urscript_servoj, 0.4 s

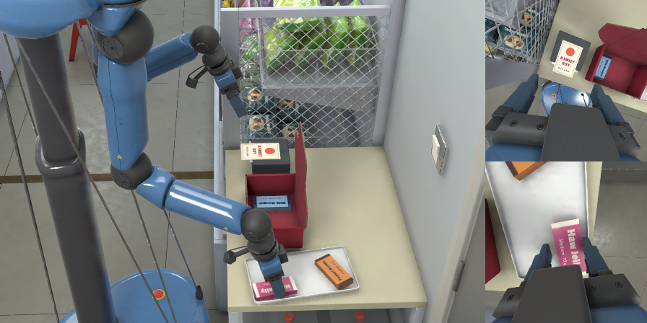R joints 31 -11 93 8 -71 -36, 373 -359 29, 24 1 -97, 5 -100 0, 56. L joints -28 -15 137 -10 -103 24, 368 109 261, 37 0 -93, 0 -100 0, 94. Torso joints 845. Base. Camera 69 -1494 1407, 15 75 -64, 98 -19 -1
servoj([0.5477, -0.1835, 1.6177, 0.1448, -1.2348, -0.6301]) # right
rq_move(103) # right
servoj([-0.4803, -0.2598, 2.3986, -0.1777, -1.7924, 0.4114]) # left
rq_move(0) # left
set_torso([0.845])
set_base([0.000, 0.000, 0.0000])

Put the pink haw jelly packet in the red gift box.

servoj([0.5402, -0.1894, 1.6180, 0.1438, -1.2283, -0.6230]) # right
set_base([0.000, 0.000, -0.0001])
